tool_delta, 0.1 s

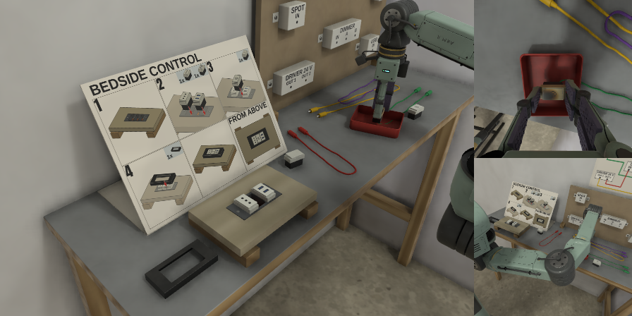R 389 491 988, 0 100 0, 45 0 89, 43. Base. Camera 546, 0 55 83, 100 0 0

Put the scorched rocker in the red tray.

R501498512500500500486 B500500500
